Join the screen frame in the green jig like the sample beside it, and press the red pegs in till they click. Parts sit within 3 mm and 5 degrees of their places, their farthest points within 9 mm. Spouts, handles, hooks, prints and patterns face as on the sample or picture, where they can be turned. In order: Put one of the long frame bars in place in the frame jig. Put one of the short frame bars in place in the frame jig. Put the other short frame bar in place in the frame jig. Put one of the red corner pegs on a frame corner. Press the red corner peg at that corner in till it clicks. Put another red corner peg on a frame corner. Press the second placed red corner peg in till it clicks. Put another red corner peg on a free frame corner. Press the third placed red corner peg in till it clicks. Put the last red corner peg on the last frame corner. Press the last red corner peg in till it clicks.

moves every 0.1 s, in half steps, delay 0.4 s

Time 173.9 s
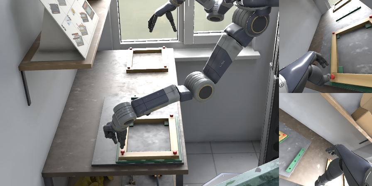C529 R519673717500600500401500512096t515488623i521606624m504606625r487607622l472604602e590667759 L467738578500600500546500411027t515474624i524432625m506432625r490459562l478460555e546678580

L506538501r500501501l500500502
Lt500502502r500501501
hold
hold
L510510501t498514501i500490500m500490500
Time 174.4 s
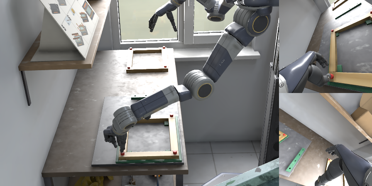C529 R519673718500600500401500512096t515488623i521606624m504606625r487607622l472604602e590667759 L467743578499600499546500411026t515473623i524432625m506432625r490459565l479461558e545676579

L510486501t498525500i500482500m500482500
L508450497t499529500
L509414493t500515499
L527404484t501500500
L540410472t501494500
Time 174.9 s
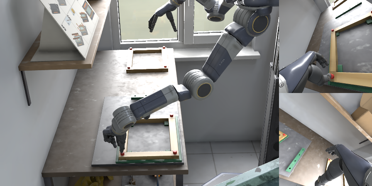C529 R519673718500600500401500512096t515488623i521606624m504606625r487607622l472604602e590667759 L467742578500600499546499411029t515474624i524430625m506430625r490460566l478461559e545677580

L545426466
L541442464t500497500
L532460471
L523472482
L513486491
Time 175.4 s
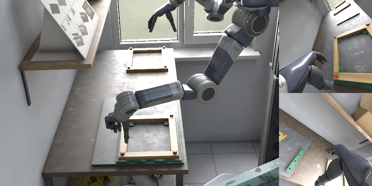C529 R519673717500600500401500512096t515488623i521606624m504606625r487607622l472604602e590667760 L472723575499600500546500411066t515496624i524414625m506414625r490460566l478461559e550681580

L506494497
hold
hold
hold
hold
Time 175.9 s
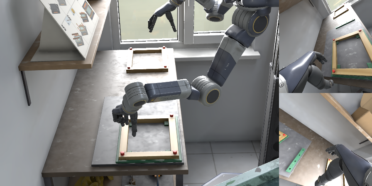C529 R518673717500600500401500512096t515488623i521606624m504606625r487607622l472604602e590667759 L479713568500600500546500411064t515493624i524414625m506414625r490460566l478461559e552682578

hold
hold
hold
hold
hold
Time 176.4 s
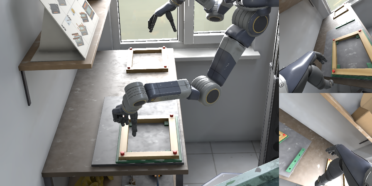C529 R518673717500600500401500512096t515488623i521606624m504606625r487607622l472604602e590667759 L479713568500600500546500411064t515493624i524414625m506414625r490460566l478461559e552681577

hold
hold
hold
hold
hold
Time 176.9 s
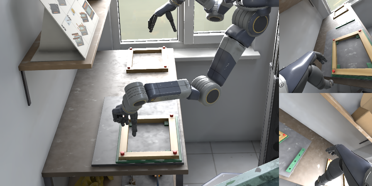C529 R519673717500600500401500512096t515488623i521606624m504606625r487607622l472604602e590667759 L479713568500600500546500411064t515493624i524414625m506414625r490460566l478461559e552681577

done
